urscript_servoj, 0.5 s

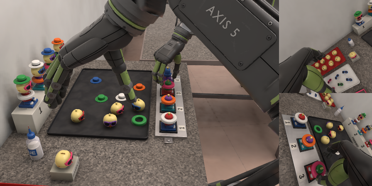R joints 94 65 -117 137 45 -45 47, 361 -164 76, 2 -3 -100, 75 66 0, 52, tips 15 13 124, 24 80 125, 6 80 126, -10 42 58, -22 41 52. L joints 88 63 -60 108 72 -89 40, 498 307 302, 0 0 -100, -100 0 0, 96, tips 15 12 123, 21 -106 124, 4 -106 125, -13 -107 122, -28 -104 102. Torso joints 402. Base. Camera 398 653 530, 7 -84 -54, -100 -8 0
servoj([1.6486, 1.1411, -2.0383, 2.3879, 0.7928, -0.7914, 0.8214]) # right
rq_move(117) # right
set_thumb([0.015, 0.013, 0.124]) # right
set_index([0.024, 0.080, 0.125]) # right
set_middle([0.006, 0.080, 0.126]) # right
set_ring([-0.010, 0.042, 0.058]) # right
set_little([-0.022, 0.041, 0.052]) # right
servoj([1.5294, 1.1075, -1.0447, 1.8806, 1.2646, -1.5609, 0.6957]) # left
rq_move(0) # left
set_thumb([0.015, 0.012, 0.123]) # left
set_index([0.021, -0.106, 0.124]) # left
set_middle([0.004, -0.106, 0.125]) # left
set_ring([-0.013, -0.107, 0.122]) # left
set_little([-0.028, -0.104, 0.102]) # left
set_torso([0.402])
set_base([0.000, 0.000, 0.0000])

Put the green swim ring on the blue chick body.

servoj([1.6926, 0.7869, -1.9911, 2.1448, 1.0288, -0.7035, 0.7066]) # right
rq_move(118) # right
set_middle([0.006, 0.080, 0.125]) # right
set_ring([-0.010, 0.039, 0.064]) # right
set_little([-0.021, 0.040, 0.059]) # right
servoj([1.5239, 1.1116, -1.0465, 1.8865, 1.2621, -1.5548, 0.6987]) # left
set_torso([0.404])
set_base([0.000, 0.000, 0.0004])
